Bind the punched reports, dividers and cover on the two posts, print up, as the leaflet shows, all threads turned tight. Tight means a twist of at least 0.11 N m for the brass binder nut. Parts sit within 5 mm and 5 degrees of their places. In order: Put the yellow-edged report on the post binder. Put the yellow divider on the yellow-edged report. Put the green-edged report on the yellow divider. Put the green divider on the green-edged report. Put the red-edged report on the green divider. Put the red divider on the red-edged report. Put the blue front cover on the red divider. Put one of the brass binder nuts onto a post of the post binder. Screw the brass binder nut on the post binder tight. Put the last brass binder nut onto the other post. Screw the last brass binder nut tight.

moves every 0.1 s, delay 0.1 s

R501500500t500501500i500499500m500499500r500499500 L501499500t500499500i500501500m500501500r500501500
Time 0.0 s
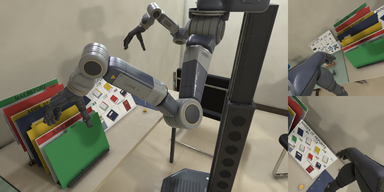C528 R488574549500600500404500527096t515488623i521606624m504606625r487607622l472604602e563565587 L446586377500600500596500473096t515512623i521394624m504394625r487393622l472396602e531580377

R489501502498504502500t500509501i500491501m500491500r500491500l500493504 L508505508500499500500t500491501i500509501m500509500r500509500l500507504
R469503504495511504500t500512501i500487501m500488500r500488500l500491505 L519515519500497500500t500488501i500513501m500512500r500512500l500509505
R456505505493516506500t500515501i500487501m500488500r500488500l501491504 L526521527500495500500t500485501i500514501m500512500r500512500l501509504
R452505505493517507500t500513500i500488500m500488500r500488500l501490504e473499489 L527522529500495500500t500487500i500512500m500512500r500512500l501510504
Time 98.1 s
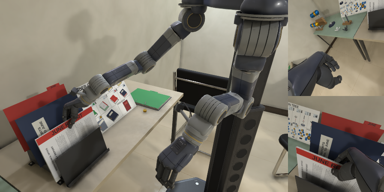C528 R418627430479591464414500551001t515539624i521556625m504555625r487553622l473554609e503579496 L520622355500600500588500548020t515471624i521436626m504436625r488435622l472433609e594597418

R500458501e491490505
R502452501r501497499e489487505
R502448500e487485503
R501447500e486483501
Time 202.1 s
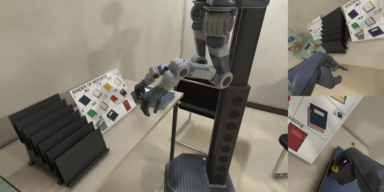C528 R494671576501600499419501559017t514531624i521564625m504563625r487559622l472561609e593603568 L510622447500600500599500516020t515471624i521436626m504436625r488435622l472433609e599596485

R500500500500541501500
R500499501500545501500
R500499501501544500500
R500498500501528500500
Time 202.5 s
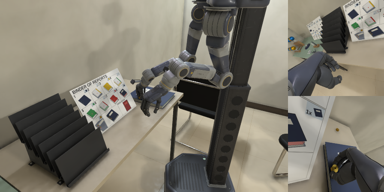C528 R494672576500600500468500595017t515531624i521563625m504562624r487559622l472561609e576601580 L510622447500600500599500516020t515471624i521436626m504436625r488435622l472433609e599596485

R500498500500511500500
hold
hold
hold
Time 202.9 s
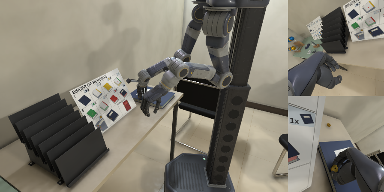C528 R494671576500600500484500599017t515531624i521563625m504562625r487559622l472561609e567599580 L510622447500600500599500516020t515471624i521436626m504436625r488435622l472433609e599596485

hold
hold
R499498501
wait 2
R500498500500498500500t502511497i499494498m500497499
R499498500500496500500t500504499i500498499m500499499
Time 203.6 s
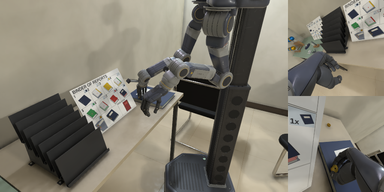C528 R494671576500600500484500599017t515530624i521563625m504562625r487559622l472561609e567599580 L510622447500600500599500516020t515471624i521436626m504436625r488435622l472433609e599596485

R499499500500495500500t500499500i500501500m500501500r500501500l500501500
R500499500500492501500t500498500i500502500m500502500r500503500l500503500
R500499500500476501500t500497500i500503500m500503500r500504500l500504500
R502500499500460500500m500503500r500504500l500504500
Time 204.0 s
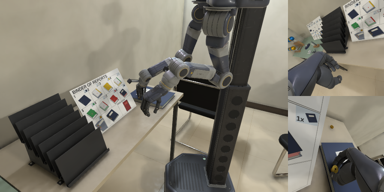C528 R493671577500600500465500593023t515527624i521565625m504564625r487562622l472564609e574600581 L510622447500600500599500516020t515471624i521436626m504436625r488435622l472433609e599596485

R503500498500457500500r500502500l500502500
R502499497500461500500t500499500m500502500r500503500l500503500
R501499498500465500500i500501500m500502500r500505500l500506500
R501500499500467501500l500505500
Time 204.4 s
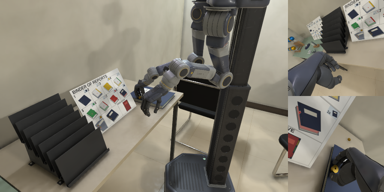C528 R494671576501600500418501558026t514526624i521567625m504567625r487566622l472569609e592603570 L510622447500600500599500516020t515471624i521436626m504436625r488435622l472433609e599596485

R501500500500469501500t501499500i500502500
R502500500501470501500
R502499500501470501500m500501500
R502499501500469500500
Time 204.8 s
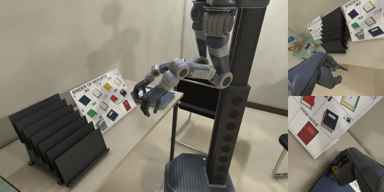C528 R494671576500600500402500521028t515525624i521569625m504568625r487569622l472571609e595602564 L510622447500600500599500516020t515471624i521436626m504436625r488435622l472433609e599596485

R501499500500468500500
R501500499500468500500
R501500499500462500500
R502499500500455500500
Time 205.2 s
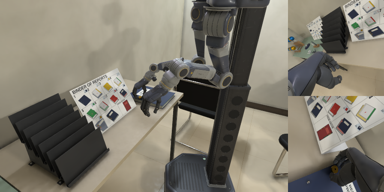C528 R494671576501600500406501466029t515525624i521569625m504569625r487569622l472572609e590603571 L510622447500600500599500516020t515471624i521436626m504436625r488435622l472433609e599596485

R501499500500451501500
R501500500499448500500i500501500r500499500l500499500
R502499500499459500500t500504500i500497500m500496500r500495500l500495500
R501498500500478500500
